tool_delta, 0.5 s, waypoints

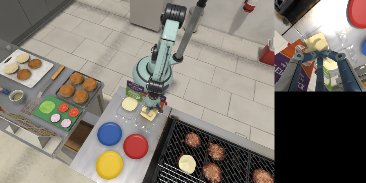R 138 1004 523, 0 100 0, -100 0 0, 4, tips 0 -10 144, 8 4 143, -10 5 144. Base. Camera 1121, 5 84 54, 100 -5 0

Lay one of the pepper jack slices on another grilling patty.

R520472499499500501496t500505498i495498498m507496497 B500500500
